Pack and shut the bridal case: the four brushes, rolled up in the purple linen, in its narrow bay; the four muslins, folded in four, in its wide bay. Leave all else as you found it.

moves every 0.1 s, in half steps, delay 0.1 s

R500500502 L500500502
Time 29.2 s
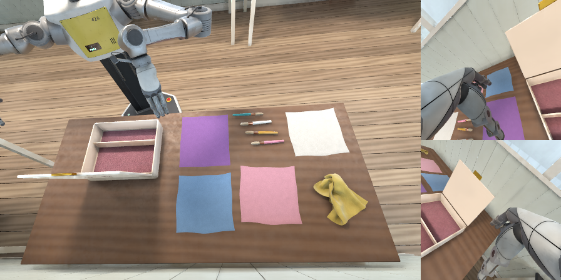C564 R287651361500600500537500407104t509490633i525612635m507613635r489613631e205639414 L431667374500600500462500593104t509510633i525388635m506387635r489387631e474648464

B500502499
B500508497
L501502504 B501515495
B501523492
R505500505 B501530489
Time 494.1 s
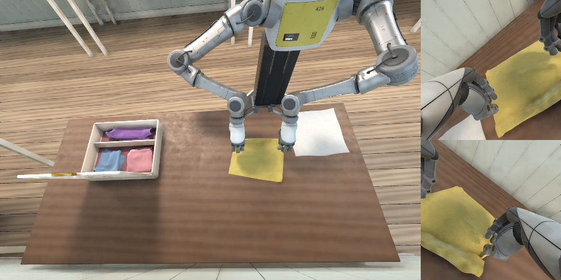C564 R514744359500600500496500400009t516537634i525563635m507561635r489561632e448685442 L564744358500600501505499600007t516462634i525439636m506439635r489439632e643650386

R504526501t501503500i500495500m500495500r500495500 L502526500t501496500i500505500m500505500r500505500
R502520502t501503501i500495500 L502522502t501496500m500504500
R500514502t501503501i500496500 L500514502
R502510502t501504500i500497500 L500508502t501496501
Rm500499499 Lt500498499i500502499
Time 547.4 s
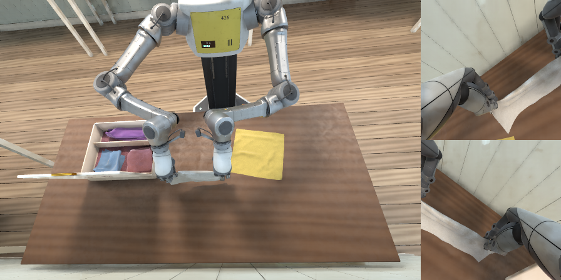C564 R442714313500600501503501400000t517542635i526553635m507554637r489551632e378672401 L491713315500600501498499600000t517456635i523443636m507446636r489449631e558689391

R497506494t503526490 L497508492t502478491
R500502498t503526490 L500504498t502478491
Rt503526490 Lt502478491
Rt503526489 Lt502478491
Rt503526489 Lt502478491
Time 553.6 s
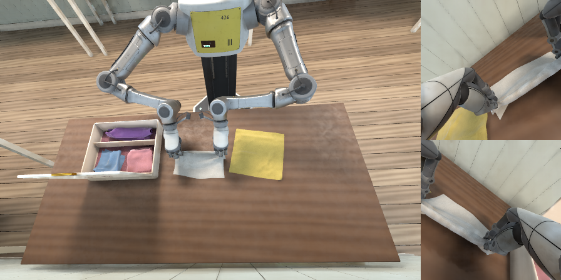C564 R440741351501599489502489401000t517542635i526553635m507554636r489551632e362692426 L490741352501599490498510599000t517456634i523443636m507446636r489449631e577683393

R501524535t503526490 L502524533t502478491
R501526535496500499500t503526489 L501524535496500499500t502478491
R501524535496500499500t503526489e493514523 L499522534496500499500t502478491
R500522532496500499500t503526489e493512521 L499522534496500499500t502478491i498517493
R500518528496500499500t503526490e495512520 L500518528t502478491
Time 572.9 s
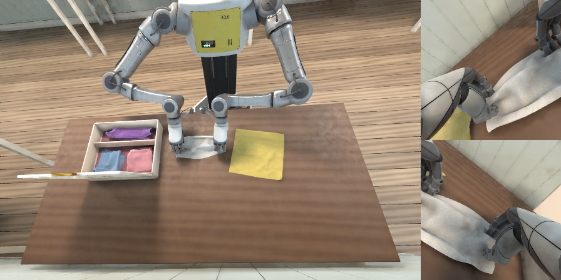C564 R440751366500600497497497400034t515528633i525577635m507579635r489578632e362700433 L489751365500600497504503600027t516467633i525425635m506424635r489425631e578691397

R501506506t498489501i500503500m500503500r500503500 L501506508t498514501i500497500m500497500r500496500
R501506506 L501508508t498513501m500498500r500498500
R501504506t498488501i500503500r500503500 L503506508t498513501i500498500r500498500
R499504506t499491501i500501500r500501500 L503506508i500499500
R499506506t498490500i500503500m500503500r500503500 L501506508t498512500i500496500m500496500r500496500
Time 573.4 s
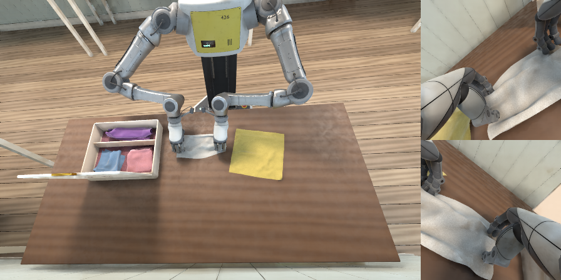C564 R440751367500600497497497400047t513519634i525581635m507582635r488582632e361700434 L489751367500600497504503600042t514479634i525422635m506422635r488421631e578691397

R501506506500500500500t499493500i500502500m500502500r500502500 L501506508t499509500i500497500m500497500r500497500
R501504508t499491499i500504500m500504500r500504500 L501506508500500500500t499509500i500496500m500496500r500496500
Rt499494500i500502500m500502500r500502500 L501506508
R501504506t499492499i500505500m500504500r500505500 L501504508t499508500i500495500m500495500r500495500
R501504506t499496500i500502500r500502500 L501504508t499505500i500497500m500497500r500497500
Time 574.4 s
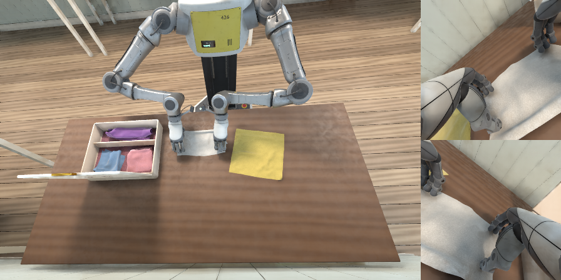C564 R440751369500600498497498400073t511504634i525592635m507595635r488592632e361701435 L489751370500600498504502600069t511495633i525410635m506410635r488409632e579692397

R501504506 L501504508m500494500
Rt499493500i500506500m500505500r500506500 L501504506t499506500i500494500m500491500r500494500
R501502506500500500500t499495500i500503500m500502500r500502500 L501506506i500497500r500497500
R501504506t499495500i500505500m500504500r500505500 L501506508t499506500i500495500m500491500r500495500
R501504506t499494499i500506500m500506500r500506500 L501504510502500500500t499509499i500493500m500489499r500493500
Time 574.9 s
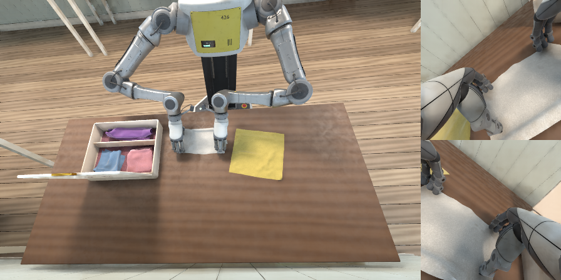C564 R441751370500600498497498400084t510498633i525598635m507598635r488598632e361701435 L489751371500600498504502600080t511499634i525404635m506402635r488403632e579693398

Rm500507500 Lt498512498i500490500m500486499r500490500
Rt499496500m500506500 Lt498511498m500487499
Rt500499500m500505500
Rt500501500m500504500 Lt500497501i500499500m500497500
Rt500502501i500499500m499500500 Lt501492502i500501500r500501500
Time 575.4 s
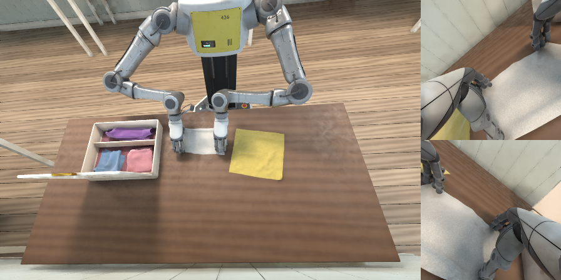C564 R441751371500600498497498400095t509493633i525604636m507605635r488604632e361701435 L489752372500600499504501600104t509512632i525393635m507386634r488393632e579693398

R500502502500500500500t500508502i500497501m500497501r500496500 L502502502t501487503i500504501m500504501r500504500
Rt500513502i500494501m500495500r500494500 Lt501483502i500508501m500507501
Rt500515502i500494501m500495500 Lt500482502i499509501m500508501
Rt500516501i500493500m500495500 Lt500486501
Rt500510501i500497500r500498500 Lt500493500i500503500m500504500r500503500
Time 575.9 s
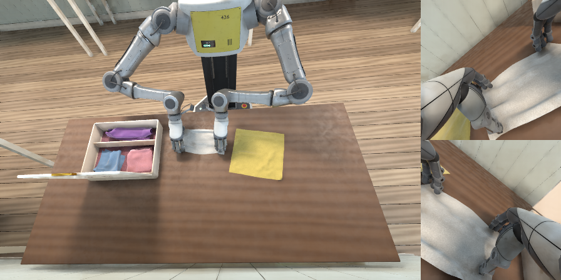C564 R441751371500600499497499400081t510502635i525598637m506600635r488599632e361701435 L489751372500600499504501600082t511495635i524401636m507393635r488397632e579693398

Rt499505500i500500499m500499500 Lt499498500i501500500r500504500
Rt499503500i500501500m500499500r500497500 Lt499500499m500502500r500504500
Rt499501500i500502500 Lt499501499i500500499r500503500
Rt499501499i500501500r500498500 Lt499501499i500499499
Rt499499499i500501499 L500506500t499502500r501500500
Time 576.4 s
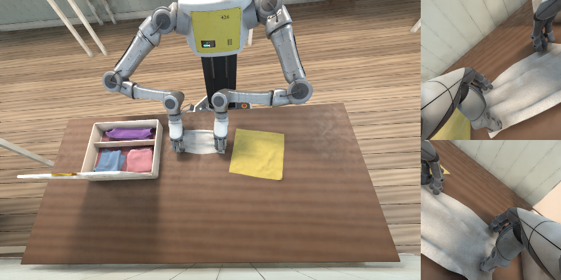C564 R441751371500600499497499400077t511504635i525597636m506598635r488595632e361701435 L489751372500600499504501600079t511494634i525402636m507395635r488402632e579693398

R500502500t499498499i500501499m500501500 L500504498t499506500i500495500m500499500r500495500
R500500500t500499500m500499500r500498500 L501504496i500496500m500501500
R502498502i500499500r500497500 L501504494t499509499i500493500m500497500r500492500
R502496502i500499500 L503504496t499506499i500497499m500499500r500497500
R502496500 L503504496t499508499i500495500m500495500r500495500
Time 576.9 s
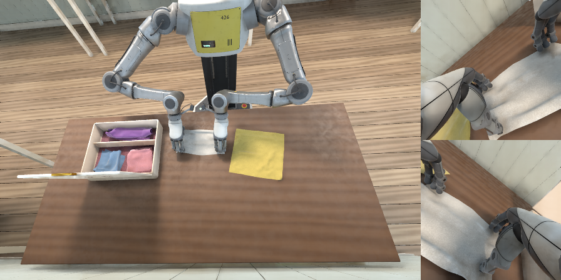C564 R441751371500600498497498400078t511503634i525597635m506597635r488592632e361701435 L489751371500600499504501600092t510503634i525395635m507395635r489394632e579693398

R500496500t500497499i500506500m500505500r500511500 L501504496t499505500i500498500m500497501r500498500
R500496502t499496499i500507500m500507500r500512500 L501504496t499507499i500497501m500493501r500495500
Lt499507498i500496499m500491500r500495500
Li500496499m500491500
L502502502500500500500t500501500m500494500
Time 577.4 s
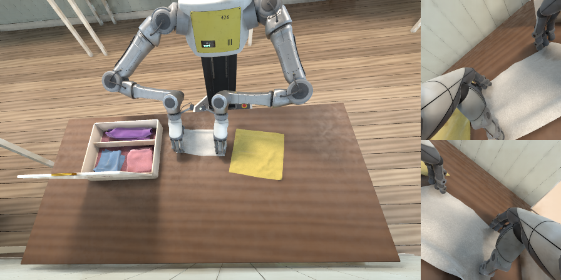C564 R440750371500600498497498400088t510499633i525603635m506603635r488604632e360701435 L489751370500600499504501600104t509512632i525390636m507387635r489388632e579693398

L500500502t500498501i500496499
hold
Lt500498501m499500500
Lm500502500
Rt500503500i500499500m500499500 Lt500499501i500499500m500503500
R502500502t501506500i500495500m500496500r500497500 L502500500i500501500m500504500
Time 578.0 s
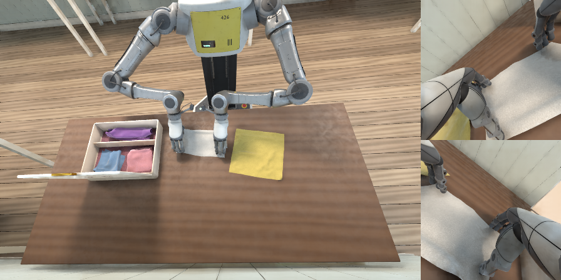C564 R440750371500600498497498400089t510499633i525603635m506604635r488604632e360701435 L489751370500600499504501600104t509511633i525388635m506384636r489387632e579693398

R502498502t501509501i500492500m500493500r500493500 L502496500t500498501i500501500
R500496500i500490500m500490500r500490500 L502490500t500497501i500502501m500502500r500503500
R500494500t501506500i500495500m500489500r500490500 L500486500t500492502i500504501m500503500r500506500
R500492500i500495500m500495500r500496500 L500484498t500501500i500501501m500500499r500502500
R500490500i500495500m500495500r500496500 L503484496t500500499i500503500m500503500
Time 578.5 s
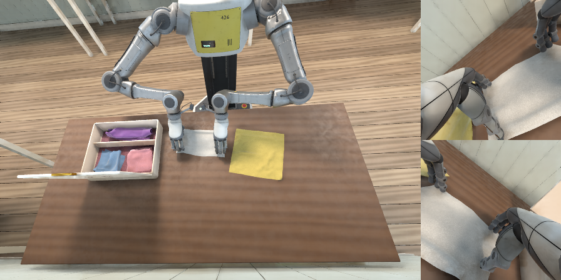C564 R441749371500600498497498400069t512508634i525593635m506593635r488594632e360700435 L489749369500600499504501600101t509506634i525390636m506388635r489390632e579692397

R502492498t501504500i500495500m500496500r500495500 L503488492t500498499i500503499m500505500r500502500
R503494496t500502500i500499500m500499500r500494500 L503492490t500498500i500501500m500501500r500504499
R503494494t501509500i500496500m500498500 L503496490t500492501i500503500m500503500r500506499
R503494492t500501500i500498500m500498500 L503496490t500498500m500502500r500499500
R503496490500502500500t501503500i500496500m500496500r500498500 L504496488t501496500i500504500m500505500r500501500
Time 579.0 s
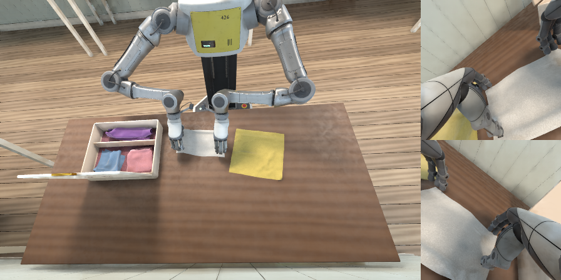C564 R441746369500600498497498400056t513516634i525587635m506588635r488587632e361699433 L490746367500600499504501600092t510502634i525395636m506392635r489396631e580689396

R504498488t500503500m500498500r500497500 L504498488t500498499i500503499m500505500r500504500
R504498488502500500500t500499500i500499500r500499500 L504500488502500500500t501496500i500504500m500505500r500505500
R504498486502500500500t500502500i500497500m500497500r500498500 L504500488t501496500i500504500m500505500r500505500
R504498486500502500500t500502500i500498500m500499500r500498500 L504500488t501495500i500506500m500505500r500506500e501490496
R504500486500502500500t500500501i500499500r500499500 L504500488t501495500m500505500
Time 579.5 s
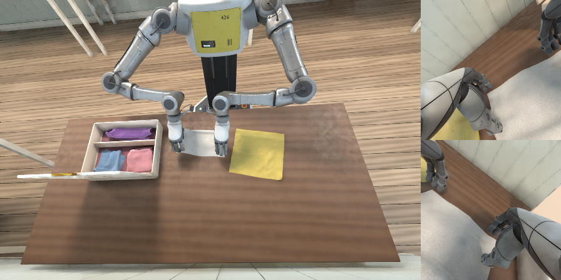C564 R441745366500600499496499400052t513516634i525585635m506585636r488585632e362699431 L490745363500600500504500600081t511497634i525400636m506399635r489399631e580688396

R504500486t500502500i500498500m500497500r500497500 L504500488t501495500i500505500m500505500r500505500
R504502486500502500500t500503500m500498500r500497500 L504500488t501495500i500505500m500505500r500505500
R504502488t500501500i500499500m500499500r500499500 L504502488500498500500t501495500i500505500m500505500r500505500
R504504488t500503500i500497500m500498500r500498499 L503502490t501495500i500505500m500505500r500505500
R503508490i500498500m500499500r500498499 L503504490t501495500i500505500m500505500r500505500
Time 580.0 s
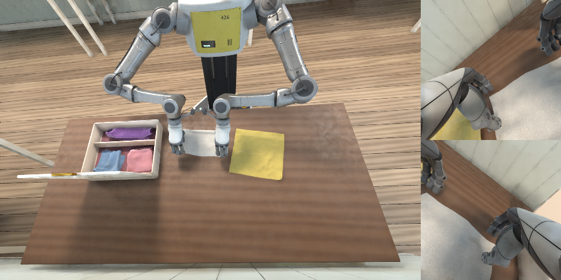C564 R442745362500600500494500400046t513519634i525582635m506582635r489581632e365699428 L491745359500600500503500600064t512489634i525410635m506408635r489408631e580687395

R503510492502500500500t501509498i500495499m500497499r500497500 L506504489t501496500i500504500m500505500r500505500
R503512494t500501500i500499500m500498500 L505508491t501496500i500505500m500505500r500505500
R502514498t500501500m500499500r500498500 L503514492t501496500m500505500r500504500
R500514502t500504500i500497500m500498500 L501518496t500497500i500502500m500501500r500503500
R500512502498502500500t500501500i500499500 L500518500t500491500i500505500m500502500
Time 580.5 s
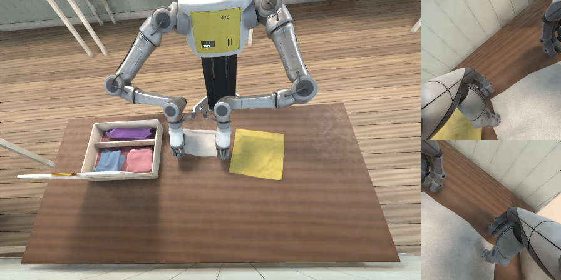C564 R443749360500600501494501400039t514524634i525579635m506579635r489578631e366701427 L492748356500600500503500600051t513483634i524416635m506415635r489416631e580688396

R500510502t500504500i500498500 L502514502t500500501i500501500m500502500
R500508502500500500500t500498500i500501500m501500500 L502510502500500502500t500498500i500502500m500502500
Rr500501500 Lt500503500i500499500
Rt500498500i500500501m500499500r500500501
Ri500499500r500500501
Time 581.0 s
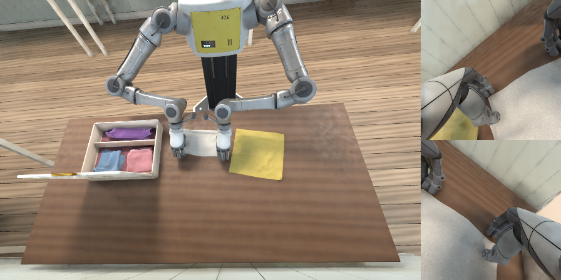C564 R443750360500600501493501400037t514525634i525577635m507578635r489578631e366701428 L492750356500600500503500600047t514480634i525418635m506417635r489417631e581689397

Ri500499500r500499500
hold
R502502502 L500502502
R502504502 L500506502502500498500
hold
R500504500 L500506500
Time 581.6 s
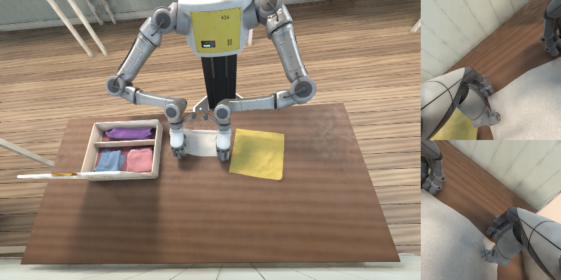C564 R443751360500600501493501400036t514525634i525576635m506577635r489577631e366702428 L492751356500600501503499600047t513481634i525418635m506417635r489417631e580689397

R500506500
R502506502 L502506502
L502508502
Rt500500501
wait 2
Rt500501500i500499500r500499500 Lt500499500
R501506504498500500500t500502500r500497500 L501508504498500500500r500504500
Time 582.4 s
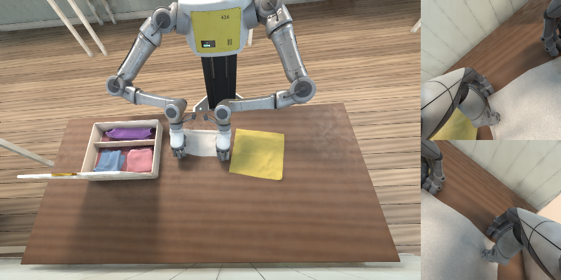C564 R443751360500600501493501400035t514525634i525576635m506577635r489577631e366702428 L492751356500600501503499600048t513481634i524418635m506417635r489417631e580689397

Rt501506499i500497500m500499500r500495500 L501506506t500493500i500503500m500502500r500506500
R501506506t500502500i500498500r500498500 L501506508t501488498i500507499m500503499
R501506506i500499500m500501500r500498500 L501506508t501481496i499511498m500506499r500503500
R501504506t500506499i500497499m500499500r500497500 L501506506t501480495i499511498m500507499r500503500
R501504506t500501500i500498500r500498500 L501504506t501485496i500509498m500506499r500504500
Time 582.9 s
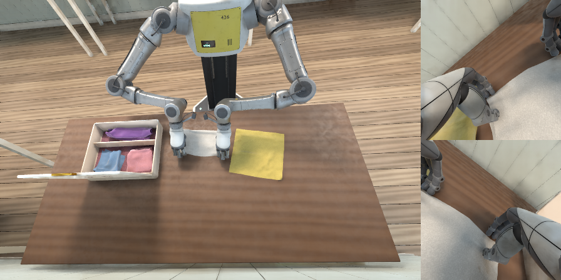C564 R443751361500600500494500400031t515529634i525574635m506576635r489573631e366702429 L492751358500600501503499600027t516467632i524427634m506422634r489423631e580690397

R501504506t500503500i500496500m500496500r500497500 L501504508t500491498i500507499m500506499r500505500
R501504506m500496501r500498500 L501504508t499494499i500505499m500505499r500505500
R501504506t500502501i500496500m500496500r500497500 L501504508t499496500i500504500m500505500r500504500
R501504506t500502501i500496500m500495500r500497500 L501504508t499496500i500504500m500504500r500504500
R501504506t500502501i500496500m500494500r500496500 L501506506t499496499i500504499m500504500r500504500
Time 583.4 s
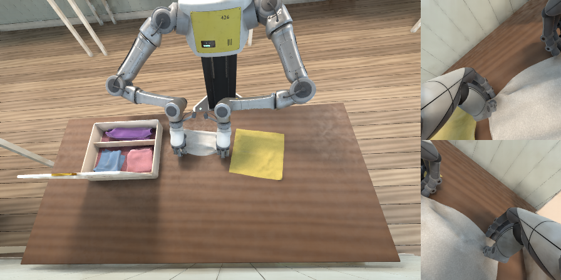C564 R443751362500600500494500400021t516533634i525569635m506571635r489568631e366702429 L492752359500600500503499600005t518454629i524436633m506430633r489430631e581691398

R501506506t501503500i500496500 L501506506t499495499i500505499m500504500r500504500
R501506508t501504500i500496500m500495500r500497500 L501506508500500500500t499495499m500504500r500504500
R501504508t500504499i500498499m500498499r500496500 L501506508t499495499i499506499
R501504506t501512496i499493497m500496498r500495500 L501506510t499494498i499507499m500503500r500503500
R501504506t502519493i498489496m500494497 L501506510t499494498
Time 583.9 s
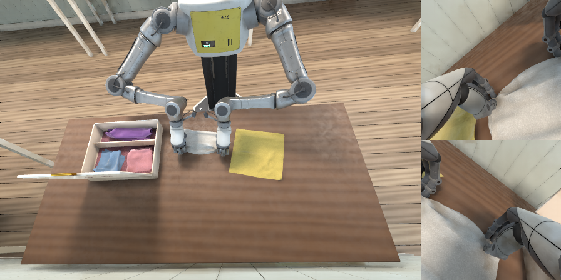C564 R443751363500600500494500400011t516538634i525564635m506565635r489564631e365703430 L492752360500600500503500600000t518452630i525436633m506435633r489435631e581691398

R501504506t502518493i498489497 L501506510t499493498i499508498m500503500r500503500
R501502506t501513495i499492498r500499500 L501508510t500492497i499509497m500503499
R499504506t500511495 L501506506t500491497m500503499r500502500
R499506504t500511496r500499500 Lt500491497i499510497m500503499r500502500
Rt500512496i499492497m500496499 L501506504t500491497
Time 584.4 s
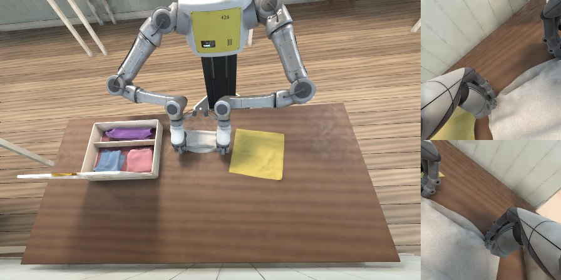C564 R443751364500600500494500400000t518547631i524560634m507562634r489560631e365703430 L492752362500600500503500600000t518452631i524437634m506437634r489439631e581692398

Rt500512496r500499500 Lt500491496m500503499
Rt500512496i499491497m500495499r500499500 Lt500490496i499511497m500504499r500501500
Rt500512495r500498500 Lt500490496
Rt501512495i499490497m499494498 Lt500490496
Rt501513495 Lt500489496i498511496m500504499r500501500
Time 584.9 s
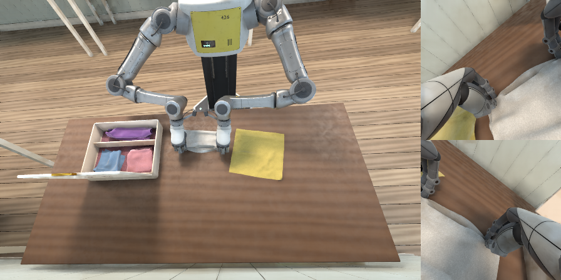C564 R443751364500600500493500400000t518548632i525559635m507562635r489557631e365703430 L492751362500600500503500600000t518452631i525438635m506438634r489441631e581692398

R500504502t501513494r500499500 Lt500489496
R500500502t500512495i498492497m500494498r500499500 L501504504t500489495i498511496r500501500
R500496502t500512495 L502500502t500489495i498512496m500504498r500501500
R500490502t500512495r500499500 L502494502t500489495
R502486502t501513495 L502486502t500488495
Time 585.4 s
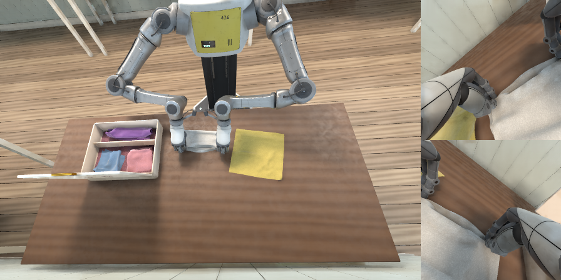C564 R443750364500600500493500400000t518549632i524558635m506560635r489556631e365703430 L492751362500600500503500600000t518453631i525438635m506439634r489442631e581692398

R502482502t501513495 L499482504t500488496
R501482504t501513495i499490496r500499500 L499482504t500488495
R499482504t501513495m500494498 L502482502t501488495m500504498r500501500
R500482502502500500500t501513494 L502482502t501488495
R502482502t501513494r500499500 L499482504t501488495
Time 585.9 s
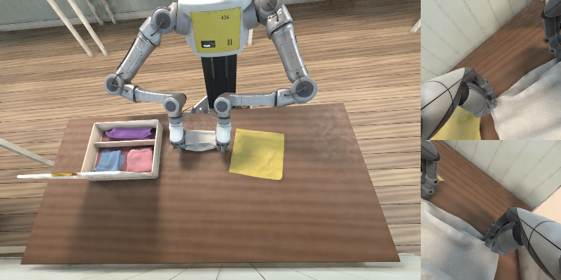C564 R443745365500600501493501400000t519549632i526558635m506560635r489555631e364701429 L492746362500600500503500600000t518452632i525438635m506439634r489443631e582689397

R501482504t501514494i497490496 L499482504502500500500t501488495
R501482504t501514494 L502484502t501488495
R502486502t501514494 L502486502t501488495e499486494
R500490502t501514494i498489496 L500490502t501488495
R500494502t501514494 L500494502t501488495
